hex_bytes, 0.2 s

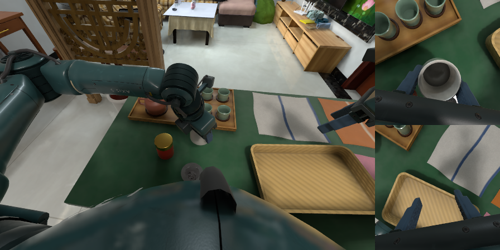R 364 288 255, -20 94 27, 80 0 60, 65. L 38 364 280, 25 94 21, 66 -1 -75, 61. Base. Head 8 50. Camera 458, 0 76 64, 100 0 0

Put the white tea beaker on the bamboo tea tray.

80080080080080080069188176A7488168027C3776800800800800800
